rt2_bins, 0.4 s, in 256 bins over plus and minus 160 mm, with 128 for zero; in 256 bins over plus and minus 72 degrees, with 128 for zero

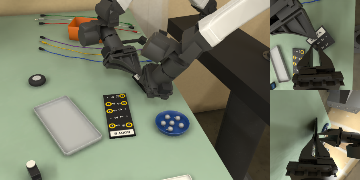R 451 -71 36, -15 85 -51, -26 47 84, 5. L 456 -33 39, 25 -48 -84, -94 7 -32, 17. Camera 776 644 563, -32 -73 -60, -93 38 3

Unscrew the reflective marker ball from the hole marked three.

0 128 128 128 128 128 128 255 128 129 128 151 104 74 161
